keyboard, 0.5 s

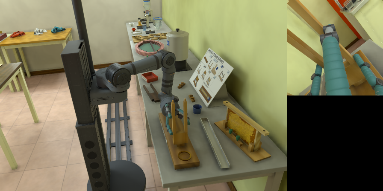R 113 698 938, 10 -2 -99, -99 1 -10, 101. Base. Camera 865, -3 49 87, 100 7 0

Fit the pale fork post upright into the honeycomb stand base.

> a2 r9 k2 j1 z15
